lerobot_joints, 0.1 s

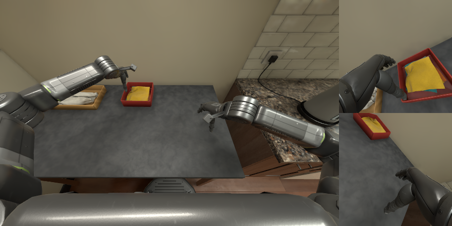R joints 49 59 -59 135 43 -76 52, 380 -177 128, 0 0 -100, 95 31 0, 96, tips 15 -12 123, 21 104 125, 4 106 126, -12 106 122, -28 103 102. L joints 78 45 -82 86 43 -62 60, 630 265 158, 14 2 -99, -98 -17 -14, 96, tips 15 10 124, 21 -103 125, 4 -105 126, -13 -105 122, -27 -98 106. Torso joints 370. Base. Head 0 53. Camera 68 0 594, 60 0 -80, 0 -100 0
{"right_j1.pos": 49.4, "right_j2.pos": 58.9, "right_j3.pos": -59.4, "right_j4.pos": 134.7, "right_j5.pos": 43.0, "right_j6.pos": -76.1, "right_j7.pos": 51.9, "right_grip.pos": 100, "right_thumb_x.pos": 14.9, "right_thumb_y.pos": -11.9, "right_thumb_z.pos": 123.1, "right_index_x.pos": 21.1, "right_index_y.pos": 104.1, "right_index_z.pos": 124.7, "right_middle_x.pos": 4.3, "right_middle_y.pos": 106.1, "right_middle_z.pos": 125.5, "right_ring_x.pos": -12.4, "right_ring_y.pos": 105.9, "right_ring_z.pos": 121.9, "right_little_x.pos": -27.6, "right_little_y.pos": 103.3, "right_little_z.pos": 102.4, "left_j1.pos": 78.3, "left_j2.pos": 44.6, "left_j3.pos": -81.7, "left_j4.pos": 85.7, "left_j5.pos": 43.5, "left_j6.pos": -62.5, "left_j7.pos": 60.4, "left_grip.pos": 100, "left_thumb_x.pos": 14.9, "left_thumb_y.pos": 10.3, "left_thumb_z.pos": 123.6, "left_index_x.pos": 21.2, "left_index_y.pos": -103.4, "left_index_z.pos": 124.7, "left_middle_x.pos": 4.2, "left_middle_y.pos": -104.5, "left_middle_z.pos": 125.6, "left_ring_x.pos": -12.6, "left_ring_y.pos": -105.1, "left_ring_z.pos": 121.8, "left_little_x.pos": -26.8, "left_little_y.pos": -97.7, "left_little_z.pos": 105.7, "t1.pos": 369.9, "forward.pos": 0.0, "left.pos": 0.0, "turn_left.pos": 0.0, "pan.pos": 0.0, "tilt.pos": 52.6}

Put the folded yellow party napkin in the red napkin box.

{"right_j1.pos": 50.3, "right_j2.pos": 59.9, "right_j3.pos": -58.2, "right_j4.pos": 135.2, "right_j5.pos": 44.8, "right_j6.pos": -77.1, "right_j7.pos": 52.3, "right_grip.pos": 100, "right_thumb_x.pos": 15.0, "right_thumb_y.pos": -12.5, "right_thumb_z.pos": 123.4, "right_index_x.pos": 21.0, "right_index_y.pos": 106.2, "right_index_z.pos": 124.6, "right_middle_x.pos": 4.4, "right_middle_y.pos": 105.8, "right_middle_z.pos": 125.4, "right_ring_x.pos": -12.3, "right_ring_y.pos": 106.3, "right_ring_z.pos": 121.9, "right_little_x.pos": -27.6, "right_little_y.pos": 102.6, "right_little_z.pos": 103.8, "left_j1.pos": 78.2, "left_j2.pos": 48.0, "left_j3.pos": -81.1, "left_j4.pos": 91.4, "left_j5.pos": 42.9, "left_j6.pos": -66.0, "left_j7.pos": 63.2, "left_grip.pos": 100, "left_thumb_x.pos": 15.0, "left_thumb_y.pos": 12.0, "left_thumb_z.pos": 123.3, "left_index_x.pos": 21.2, "left_index_y.pos": -106.1, "left_index_z.pos": 124.7, "left_middle_x.pos": 4.2, "left_middle_y.pos": -106.8, "left_middle_z.pos": 125.5, "left_ring_x.pos": -12.6, "left_ring_y.pos": -106.9, "left_ring_z.pos": 121.3, "left_little_x.pos": -27.8, "left_little_y.pos": -103.9, "left_little_z.pos": 102.8, "t1.pos": 370.0, "forward.pos": 0.1, "left.pos": 0.0, "turn_left.pos": 0.0, "pan.pos": 0.0, "tilt.pos": 52.6}
